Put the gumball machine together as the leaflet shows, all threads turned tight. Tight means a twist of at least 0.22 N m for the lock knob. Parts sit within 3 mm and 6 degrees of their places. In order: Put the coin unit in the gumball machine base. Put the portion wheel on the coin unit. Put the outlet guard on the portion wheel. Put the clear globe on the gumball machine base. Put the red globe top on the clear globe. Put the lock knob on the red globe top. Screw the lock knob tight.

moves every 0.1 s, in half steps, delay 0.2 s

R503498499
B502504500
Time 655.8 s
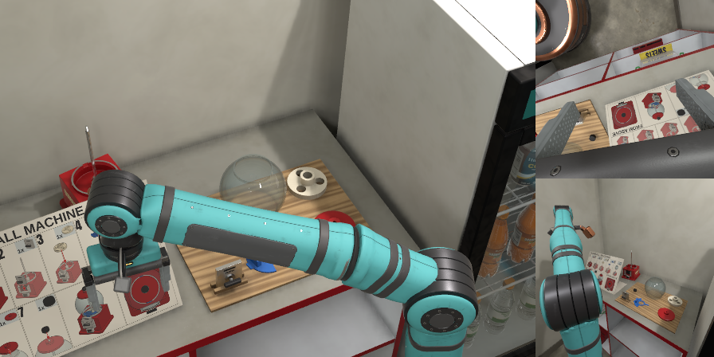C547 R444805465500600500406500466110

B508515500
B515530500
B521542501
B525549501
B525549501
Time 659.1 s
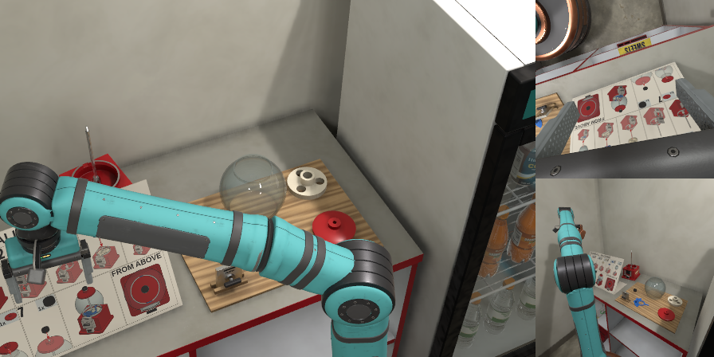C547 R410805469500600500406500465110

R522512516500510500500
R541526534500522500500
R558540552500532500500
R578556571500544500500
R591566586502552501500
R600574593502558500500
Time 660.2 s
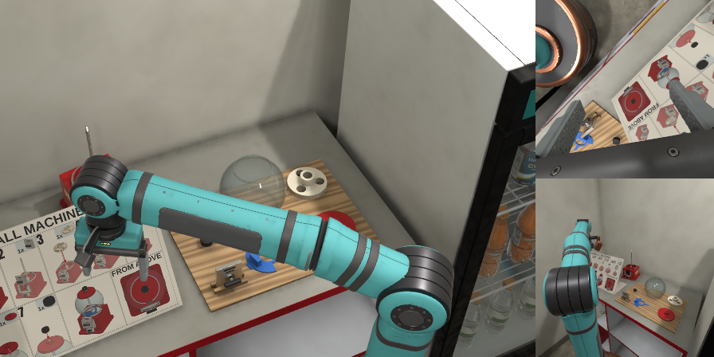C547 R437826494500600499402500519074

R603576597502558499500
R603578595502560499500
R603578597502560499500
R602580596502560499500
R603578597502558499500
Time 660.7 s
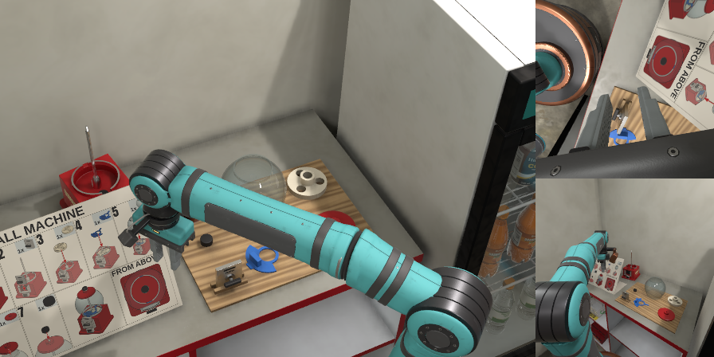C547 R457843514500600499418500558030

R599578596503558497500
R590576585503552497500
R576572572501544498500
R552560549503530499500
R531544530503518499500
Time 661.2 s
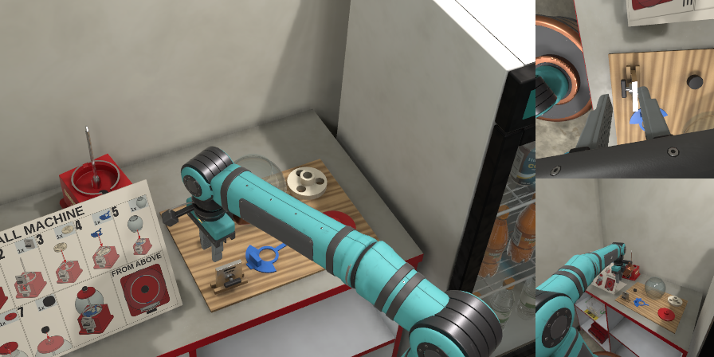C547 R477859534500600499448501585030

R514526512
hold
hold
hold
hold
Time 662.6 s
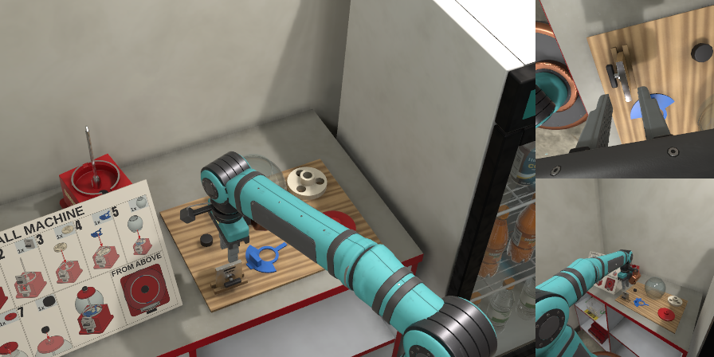C547 R483867539500600500457500590030

R499556497
R499556497
R499544497
R502526496
hold
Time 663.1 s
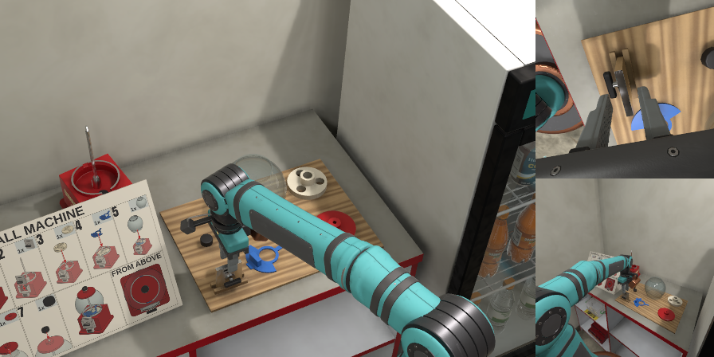C547 R482877539500600500457500590030

hold
hold
R500498500500500500470
hold
hold
hold
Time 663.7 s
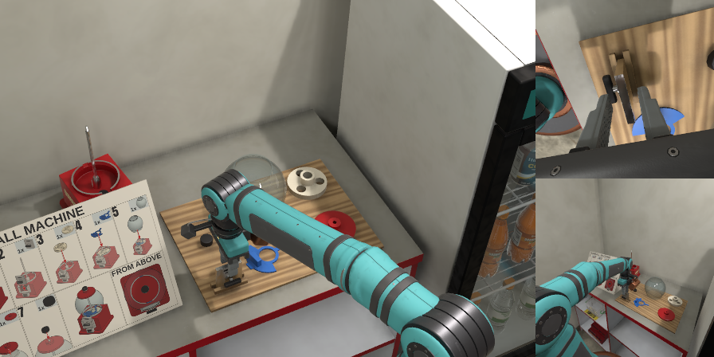C547 R482879539500600500457500590018

R501496498
R501486498
R501470498
R500444500
R496422505
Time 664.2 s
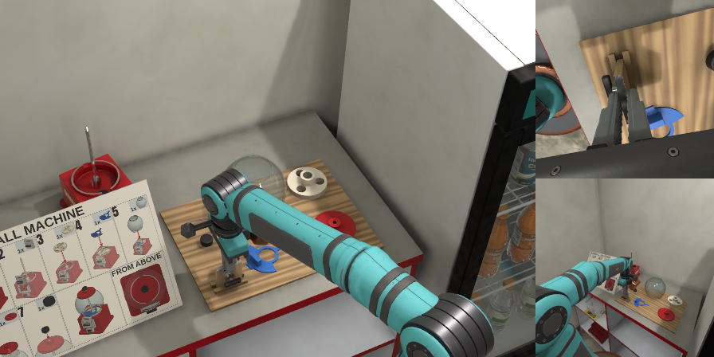C547 R482877539500600500457500590008

R478410527501496503500
R457410553501494503500
R430420582502490505500
R413432600503488504500
R403440610503486504500
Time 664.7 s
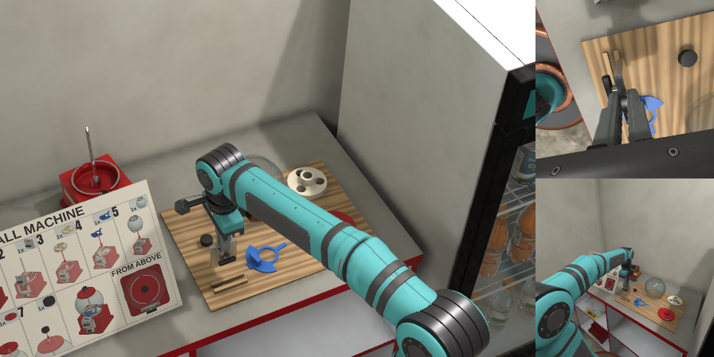C547 R475859548498600501454499589008

R400444612502486501500
R396450612501486498500
R393454607500488496500
R382464596499490494500
R370470581498490496500
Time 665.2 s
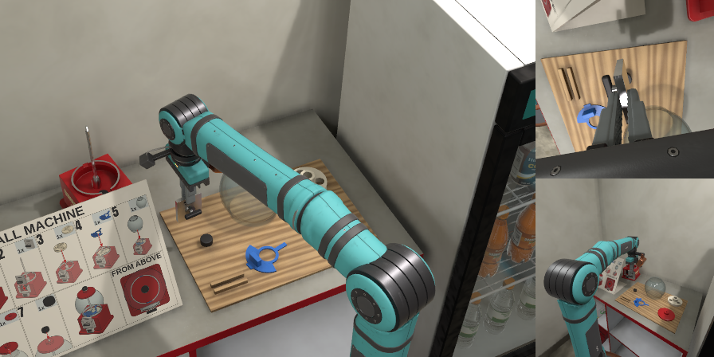C547 R455850569499600501446499584008

R358482555497492498500
R351492531
R359504509
R377514496500500503500
R414522493502502504500
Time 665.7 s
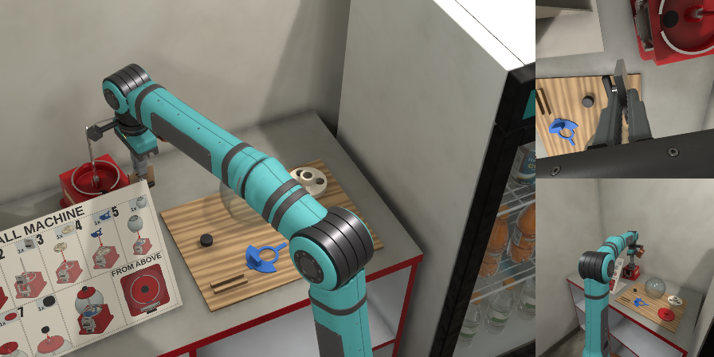C547 R426846581502600499442502581008

R450524494
R479516495
hold
hold
hold
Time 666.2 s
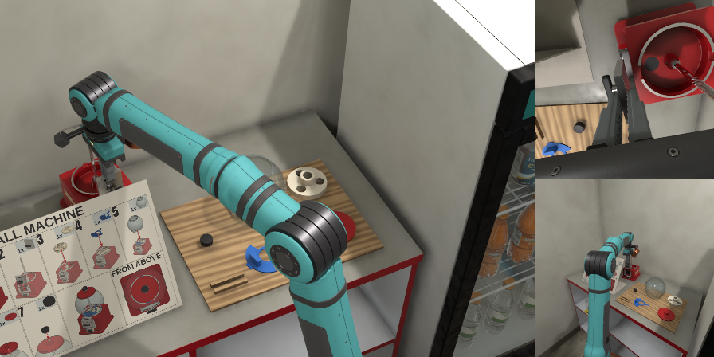C547 R414851580500600500443500582008

hold
hold
hold
R506496499
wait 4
R499500502
R497502505
R495506507
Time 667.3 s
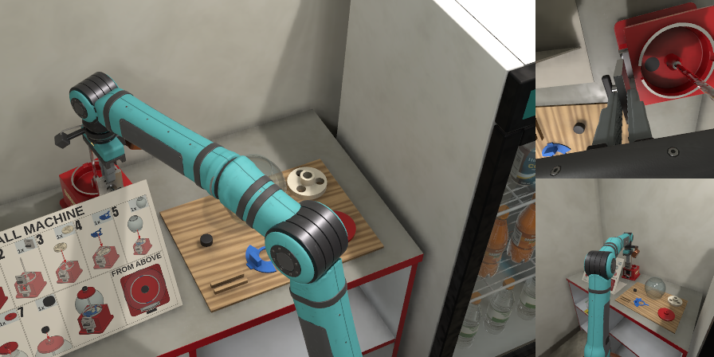C547 R415851580500600500443500582008

R497508508
R498512506
R500514503
R502518501
R503518500
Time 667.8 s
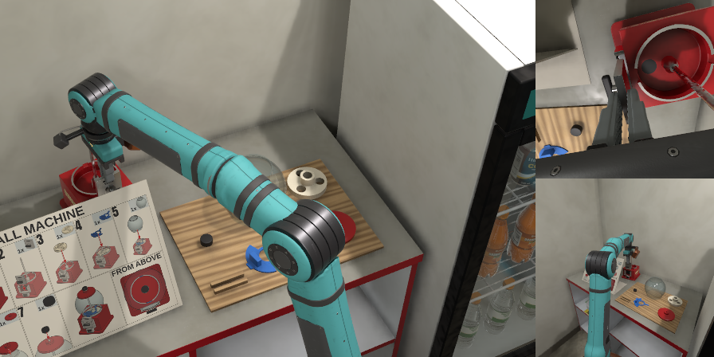C547 R414853581500600500443500582008

R504512498
hold
hold
R501496498
hold
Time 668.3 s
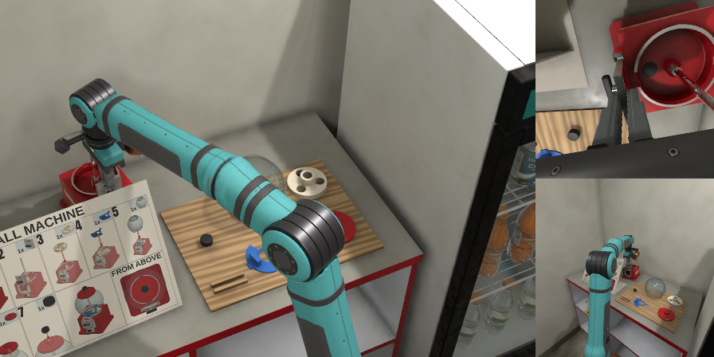C547 R414857581500600500443500582008

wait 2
R503498500499498502500
R503502500
R503508500
R503514500
R503524500
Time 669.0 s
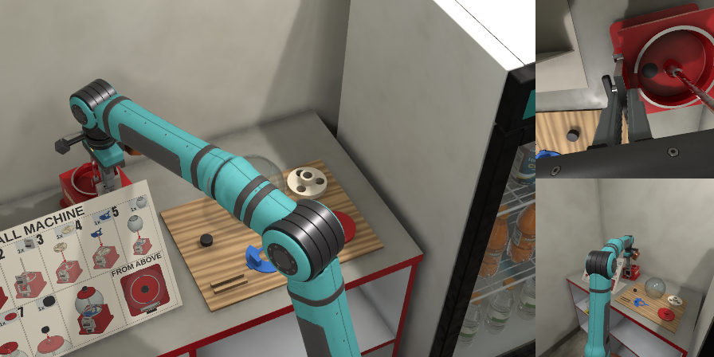C547 R413858581500600500442500581008

R504536498
R504544498
R501544498
R501536498
R501526498
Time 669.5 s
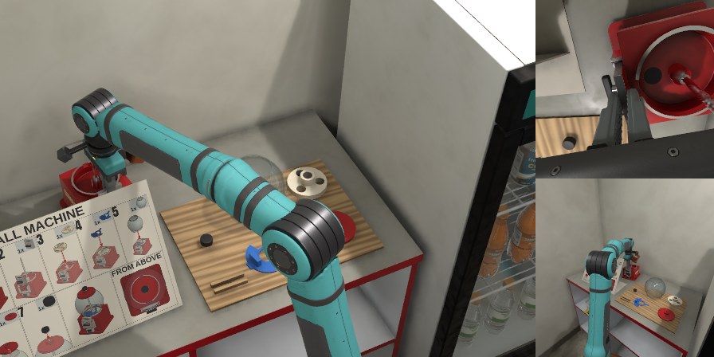C547 R414865581499600500442500581008

hold
R504504498
hold
hold
hold
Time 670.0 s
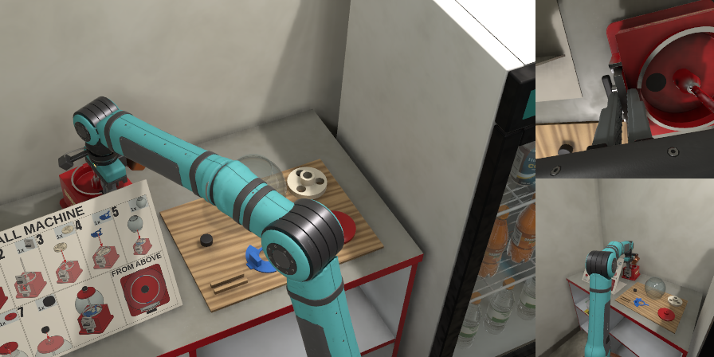C547 R413869581499600500442500581008

R503500500500500500510
R503500500500500500505
hold
hold
R501490498
R501480498
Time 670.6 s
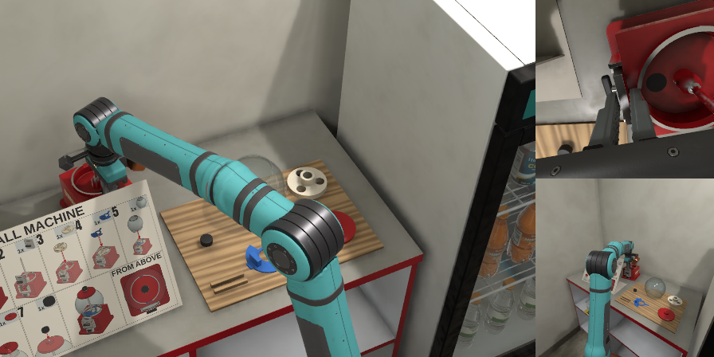C547 R413869581500600500442500581013

R506464499
R513448499499502502500
R535440506496508502500
R565442512493514507500
R598454520489522509500
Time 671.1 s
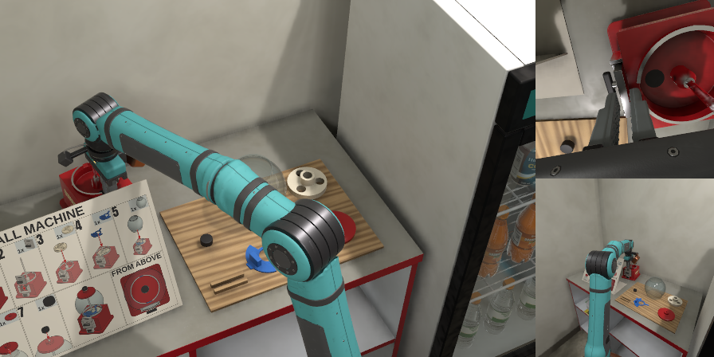C547 R414864581499600500442500582013

R625464525485526512500
R638472528484530514500
R643476532483530514500
R643478532484532514500
R643476534484530515500
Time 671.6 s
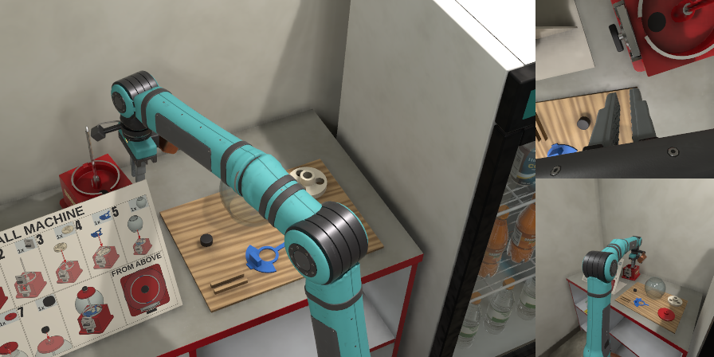C547 R436856586491599491457504590013

R643478536485530516540
R644478538486530516540
R643480538486530517530
R643480538489530518500
R641484537490530518500
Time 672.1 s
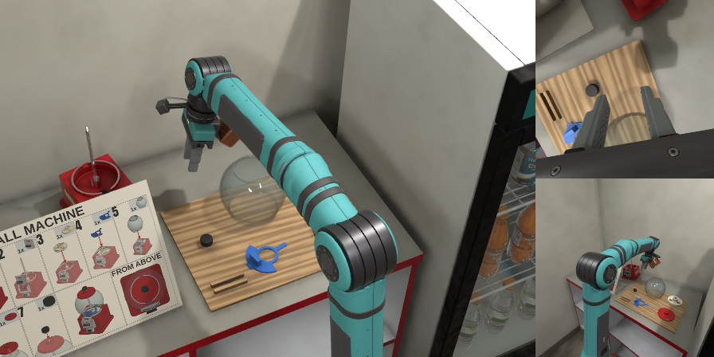C547 R465852594477596484477511597053

R641488540492532519500
R642498540495534520500
R641508542498536520500
R638524543503538522500
R632540545508544522500
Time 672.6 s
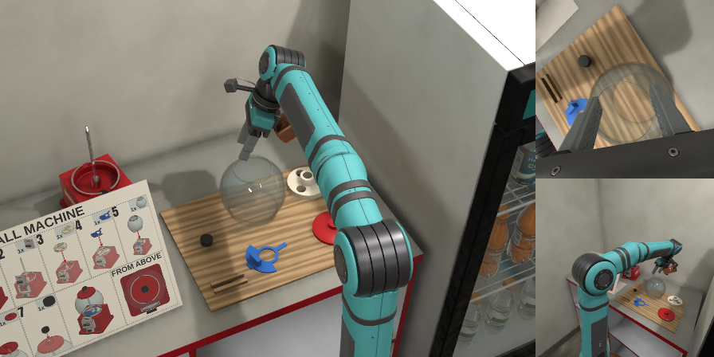C547 R494850602459590485497515599056

R624560545515550521500
R613580543522558518500
R596592539527558514500
R574594533525552510500
R550582523521540506500
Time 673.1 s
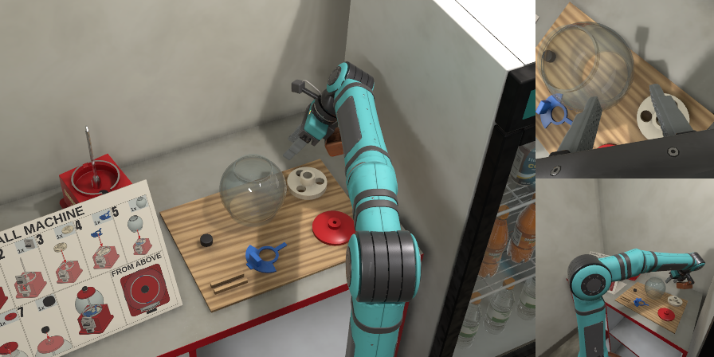C547 R522863613444582512532508594056

R530564514514526503500
R513540505
R504518500
R502506499502502499500
R499500498
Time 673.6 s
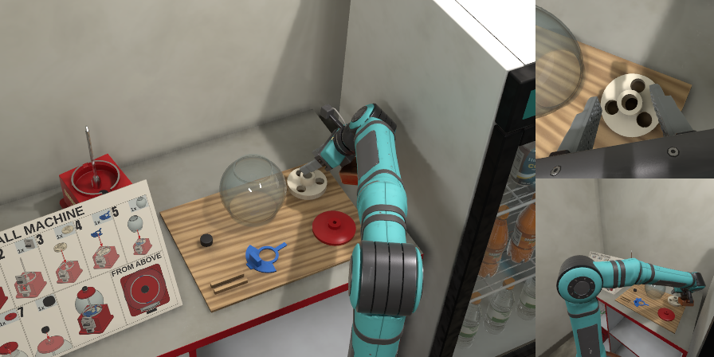C547 R529875616445578531549501587056

hold
hold
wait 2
R496498498
hold
R496498498
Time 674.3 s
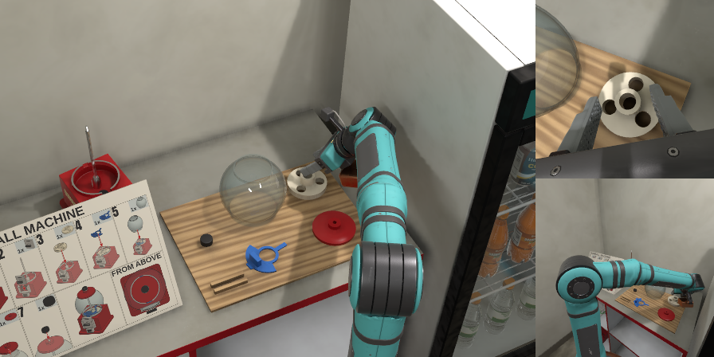C547 R529876616445578531549500587056

hold
hold
R499508498
R499522498
R499542498
R499556498
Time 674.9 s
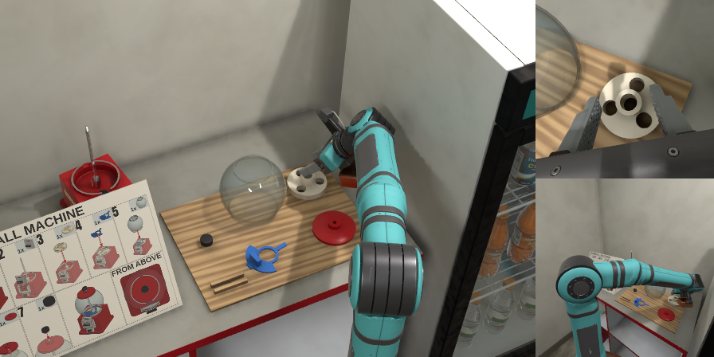C547 R529877616445578531549500587056

R499556498
R499546498
R499526498
hold
hold
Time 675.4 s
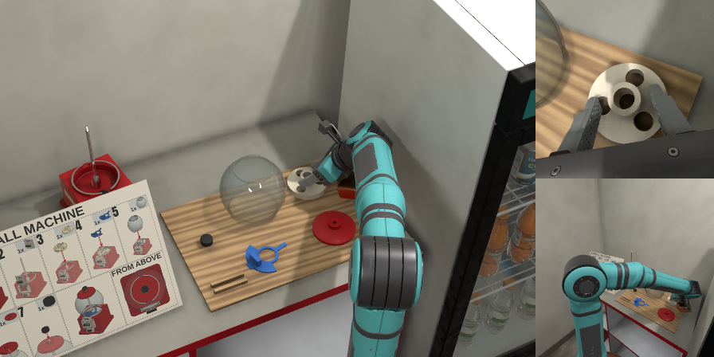C547 R528887616445578531549500587056

hold
R499498498500500500460
R499498498500500500460
R499498498500500500460
R499498498500500500490
R499494498500500500490
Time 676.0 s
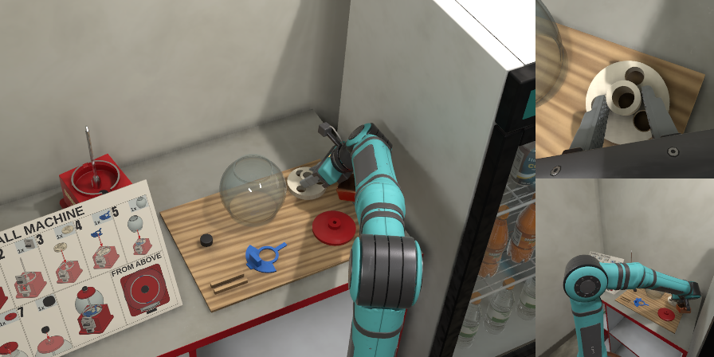C547 R528888616445578531549500587034

R499484498500500500490
R499468498
R496438505502504499500
R490410515505508497500
R472384532510514497500
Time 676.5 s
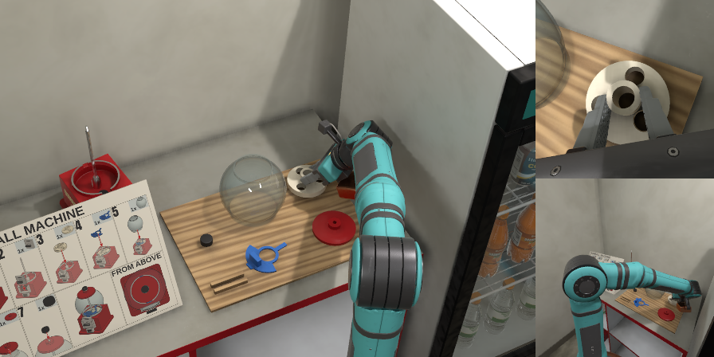C547 R528884616446578531550500587034

R453372546513520495500
R425370546514520496500
R403378535513518498500
R383390514511510502500
R369400495508504504500
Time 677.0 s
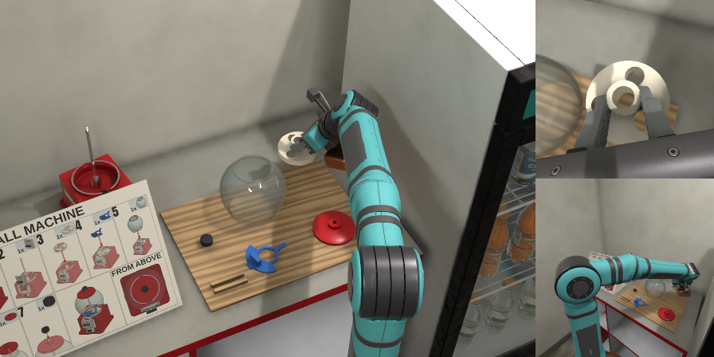C547 R518860624453577543560492580034

R360410482505498506500
R355418471501494507500
R353426465499490506500
R353432460496490505500
R351436455495488504500
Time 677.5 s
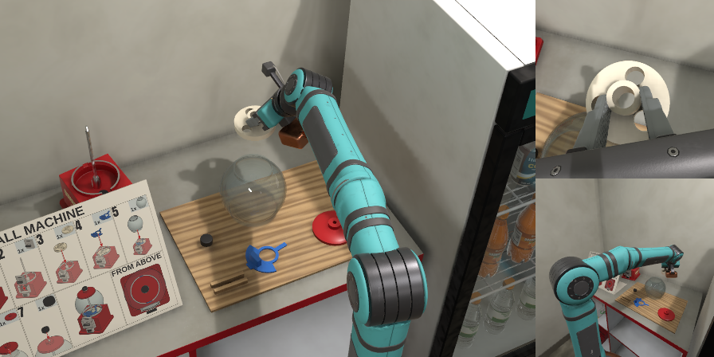C547 R490841622451574545560492580034

R351438453495488504500
R350440452495488503500
R352442451495488503500
R351444450496488505500
R350444449496488505500
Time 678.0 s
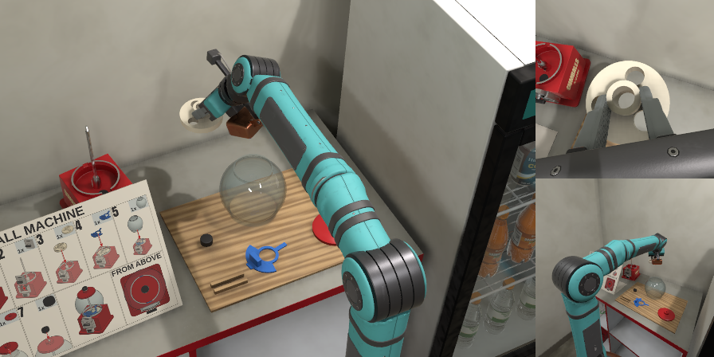C547 R459829613446575539554495584034

R350448448495488503500
R348450449494488501500
R349454451496488500500
R349460452495488498500
R362472454496488497500
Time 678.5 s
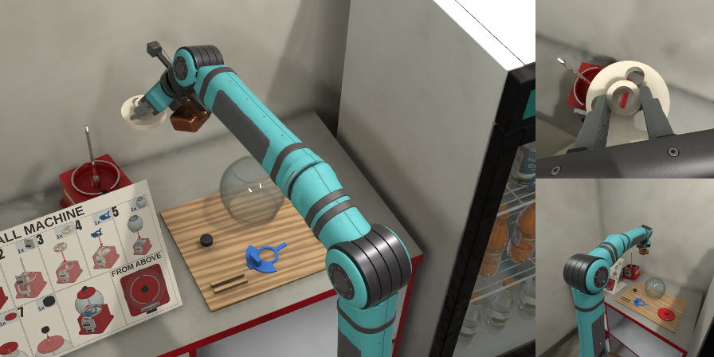C547 R428818603443576532548499588034

R378482460496490497500
R412498472496492497500
R445506482
R473510490
hold
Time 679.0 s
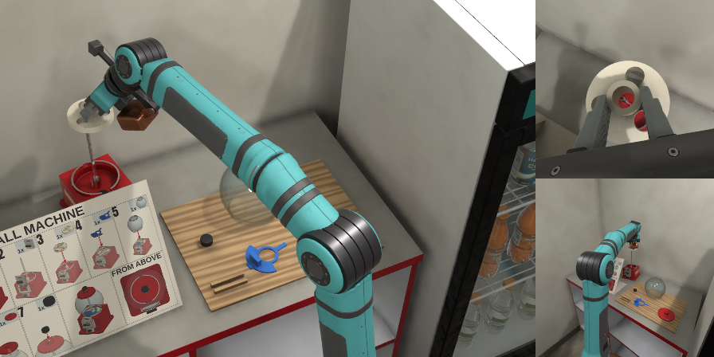C547 R404816596443578526542500591034

hold
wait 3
R504496498
R506496499
R508496498
hold
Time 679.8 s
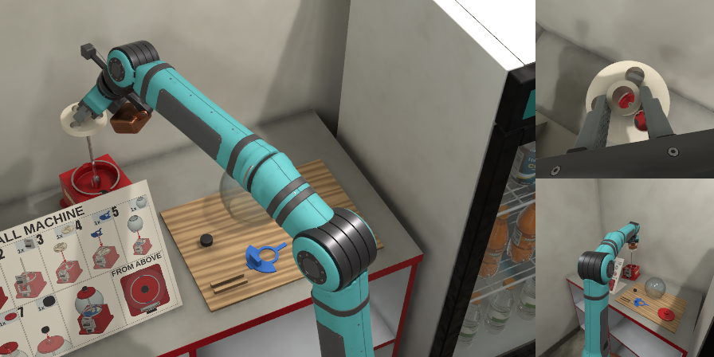C547 R402817595443578526542500591034

hold
hold
R504508500
R504524500
R503554501
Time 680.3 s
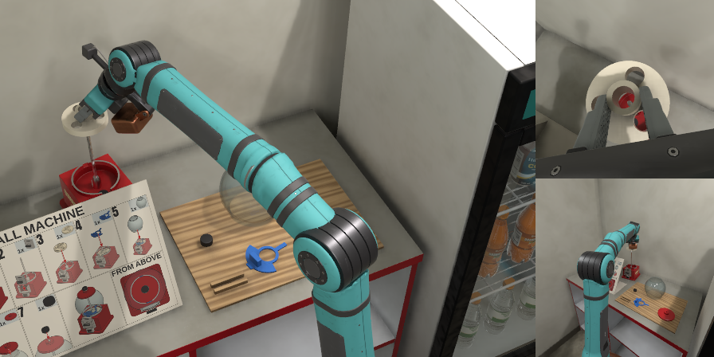C547 R403817595443578526542500591034

R502580499
R502604499
R504614498
R504620498
R505620498
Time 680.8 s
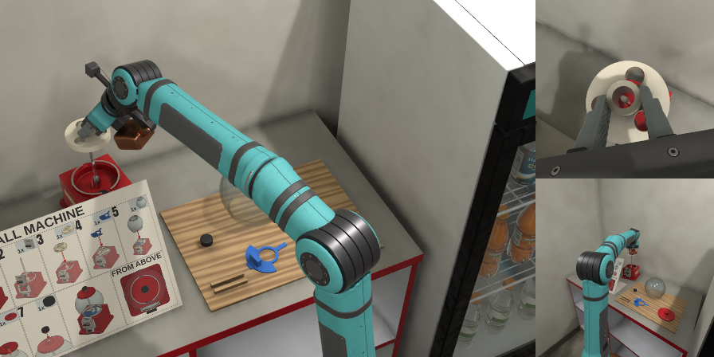C547 R403834596443578526542500591034

R505618498
R505608498
R504586498
R504560498
R503532497
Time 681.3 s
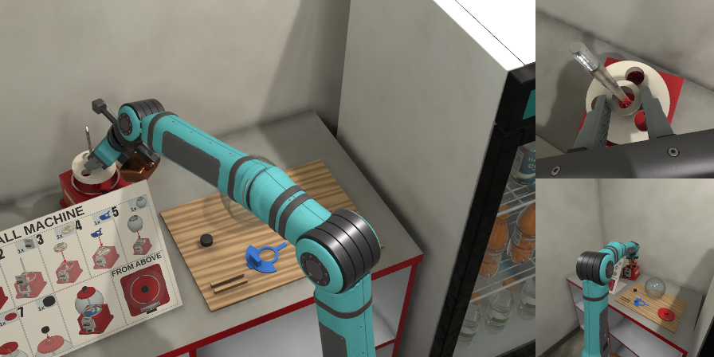C547 R403858596443578526542500591034

hold
hold
R502496499
hold
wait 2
R502500499
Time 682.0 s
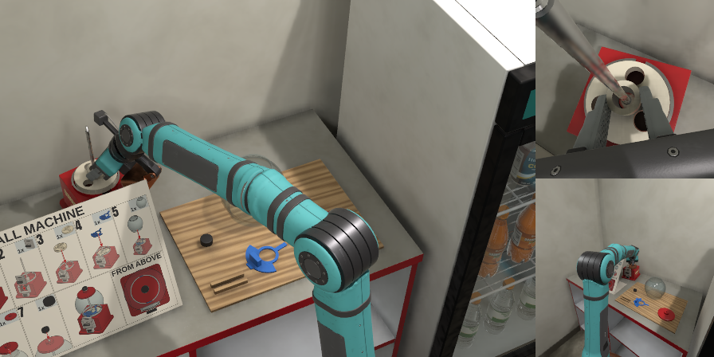C547 R403862596443578526542500591034

R502502499
R502508499
R502512499
R502518499
R503522501
R502522499
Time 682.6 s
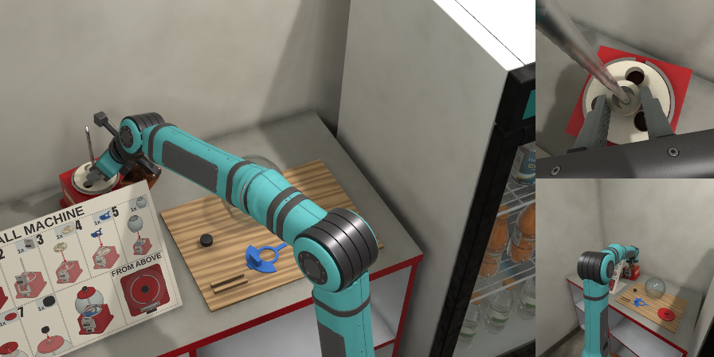C547 R403864596443578526542500591034

R504518498
R504510498
hold
hold
hold
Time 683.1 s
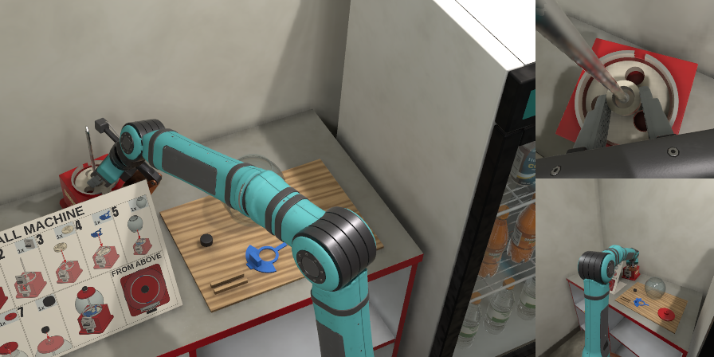C547 R403868596443578526542500591034

R502498499500500500514
hold
hold
hold
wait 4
R505492498
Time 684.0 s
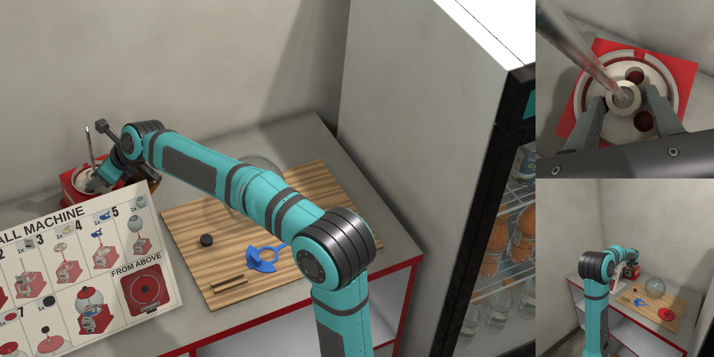C547 R403869596443578526542500591048

R513484494
R525466488
R540448482
R563440475498498501500
R590448472495496502500
R616470469490496502500
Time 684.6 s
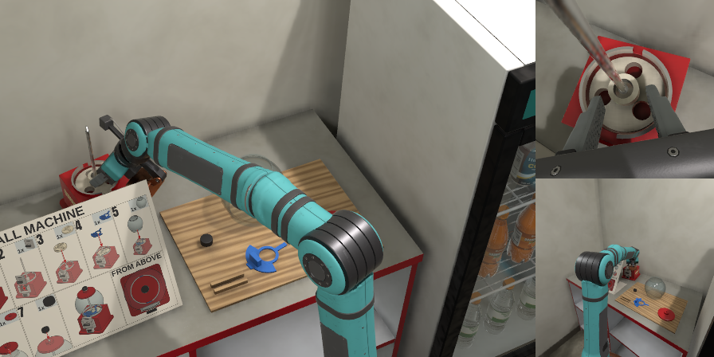C547 R409862593443578526542500591048

R635490464488498503500
R644506454490504502500
R646514445494510501500
R644518436497518499486
R643520432500524496500
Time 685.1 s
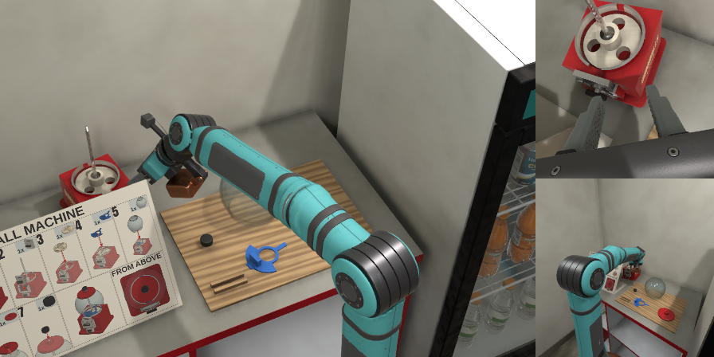C547 R435860586441578521542507591048

R641524428502528495500
R640524427503530494500
R637526426504532495500
R637528425504532495500
R636528425504532495500
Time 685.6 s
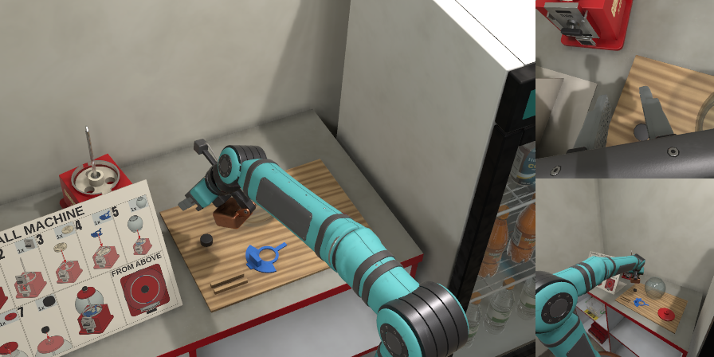C547 R464865571448579533558505581034

R637528425503530495500
R630530430505528496500
R615534438504526496500
R589536453503520497500
R557534471501514496500
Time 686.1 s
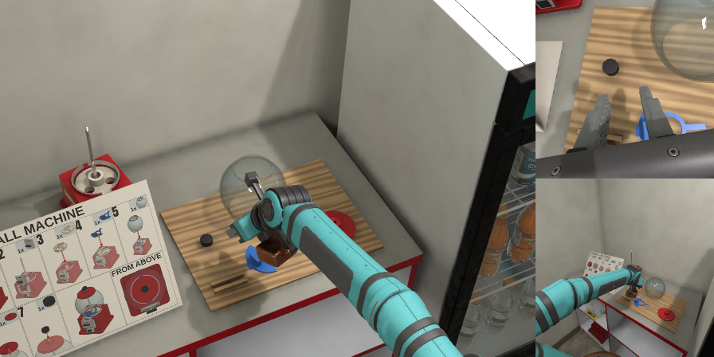C547 R491871557457579545574501567034

R529526485
R512516495
hold
R501502498500500500500
hold
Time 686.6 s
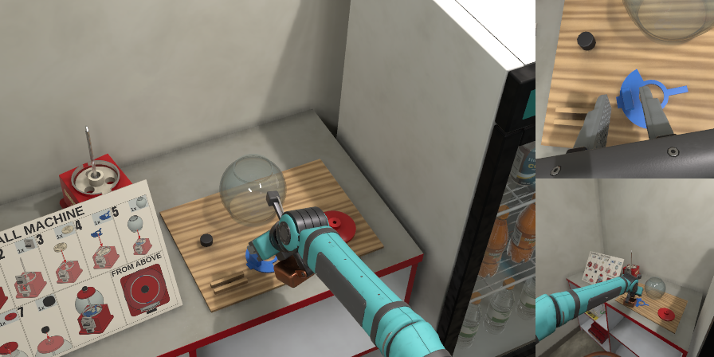C547 R498877553462579548578500563034

hold
R500510500
R497524500
R497544500
R497556500
R498556499
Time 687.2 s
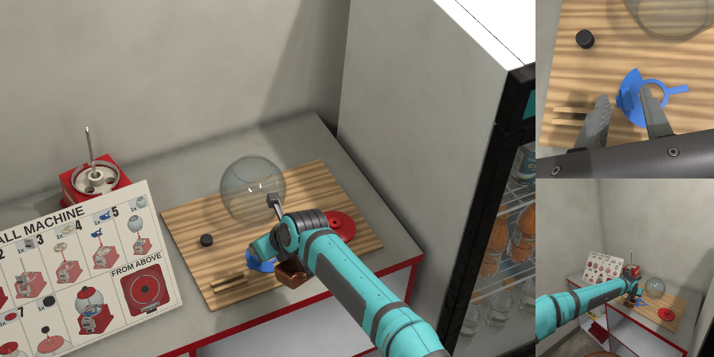C547 R498879553461579548578500563034

R500546500
R500528500
hold
hold
hold
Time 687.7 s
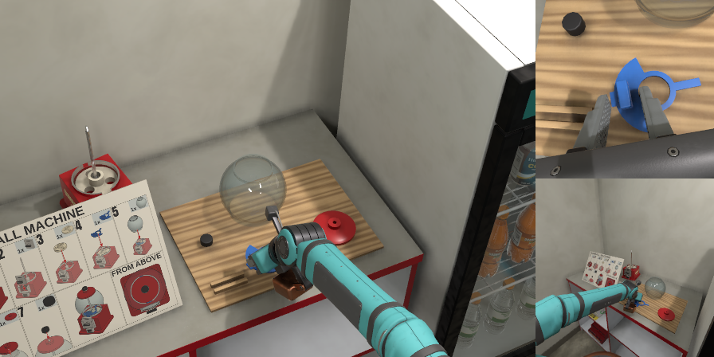C547 R498889553461579548578500563034

hold
hold
hold
R498500499
R497500500
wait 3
R500498497500500500466
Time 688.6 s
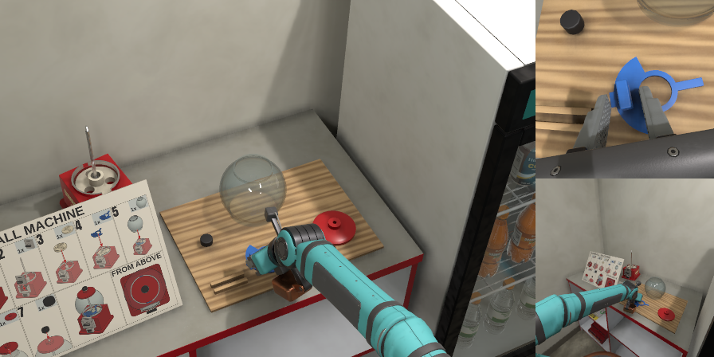C547 R497889553461579548578500563034

hold
hold
hold
R500496500
R500488500
R500474500
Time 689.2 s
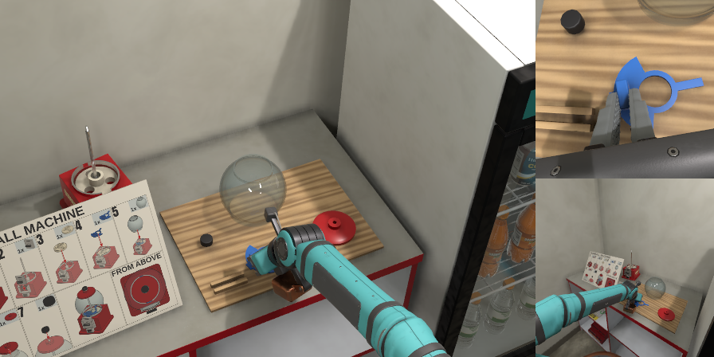C547 R497889553461579548578500563012

R497452495498498499500
R489434486494496495500
R468420469485486490500
R445414457478474482500
R424412469479464482500
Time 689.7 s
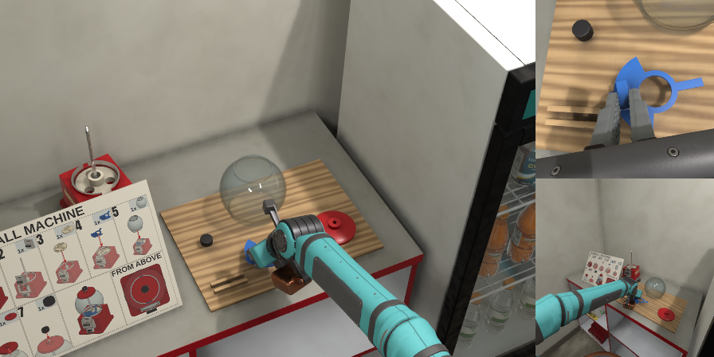C547 R495880551462581544576500565012

R409412493487458485500
R404410528499456493500
R400406553508456501500
R400406570513456507500
R398406578515456512500
